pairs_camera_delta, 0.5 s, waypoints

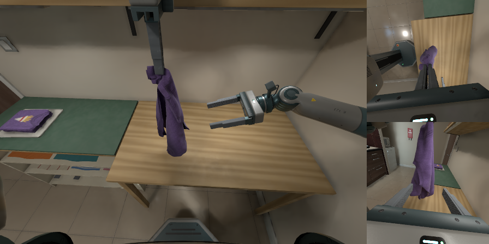R 111 -28 531, -95 20 26, 2 -75 66, 100. L -65 -146 368, 0 66 75, 0 -75 66, 4. Base. Head 0 48. Camera 690, 0 -67 -75

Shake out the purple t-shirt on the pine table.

R: position x=-2 y=-1 z=-1 rotation rx=-0.4 ry=+0.0 rz=+0.5 | L: position x=+0 y=+0 z=+0 rotation rx=-0.3 ry=+0.2 rz=-0.1 grip=+2 | base forward=+0 left=-1 turn_left=+0.0 | head pan=+0.1 tilt=+0.0
